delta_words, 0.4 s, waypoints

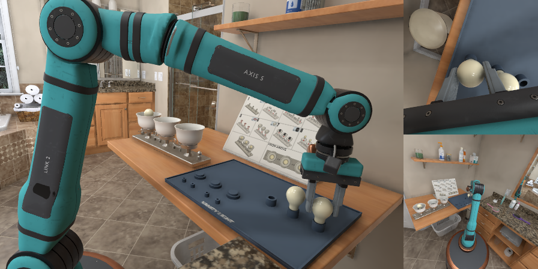R 287 292 491, 0 100 0, -97 0 25, 43. Base. Camera 1156, 1 26 97, 100 -5 0

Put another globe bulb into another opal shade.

R left 14 up 80 away 18 ccw 4 close 10
